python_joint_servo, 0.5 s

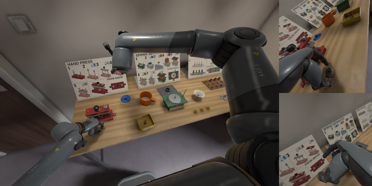R joints 94 54 -81 99 -124 71 -34, 638 -17 316, 47 53 -71, 60 -78 -19, 27, tips 17 17 123, 26 76 125, 6 44 75, -13 40 66. L joints -2 51 -34 124 35 -51 8, 448 169 27, 0 -1 -100, -77 64 -1, 24, tips 17 -18 124, 26 -74 125, 6 -44 75, -13 -40 66. Torso joints 702. Base. Head -14 47. Camera 127 -19 656, 66 -17 -73, -25 -97 0
right.servo_j([1.639, 0.935, -1.415, 1.736, -2.159, 1.232, -0.592])
right.gripper.move(0.027)
right.move_thumb(0.017, 0.017, 0.123)
right.move_index(0.026, 0.076, 0.125)
right.move_middle(0.006, 0.044, 0.075)
right.move_ring(-0.013, 0.040, 0.066)
left.servo_j([-0.041, 0.895, -0.585, 2.167, 0.610, -0.887, 0.134])
left.gripper.move(0.024)
left.move_thumb(0.017, -0.018, 0.124)
left.move_index(0.026, -0.074, 0.125)
left.move_middle(0.006, -0.044, 0.075)
left.move_ring(-0.013, -0.040, 0.066)
torso.move(0.702)
base.move(0.000, 0.000, 0.000)
head.move(-0.248, 0.819)

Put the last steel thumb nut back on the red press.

right.servo_j([1.638, 0.933, -1.416, 1.733, -2.159, 1.231, -0.594])
right.gripper.move(0.026)
right.move_index(0.026, 0.077, 0.125)
right.move_middle(0.006, 0.043, 0.074)
right.move_ring(-0.013, 0.040, 0.067)
left.servo_j([-0.043, 0.880, -0.600, 2.136, 0.597, -0.864, 0.123])
left.gripper.move(0.012)
left.move_thumb(0.017, -0.025, 0.124)
left.move_index(0.026, -0.064, 0.125)
left.move_ring(-0.013, -0.040, 0.067)
base.move(0.000, 0.000, 0.001)
head.move(-0.246, 0.819)
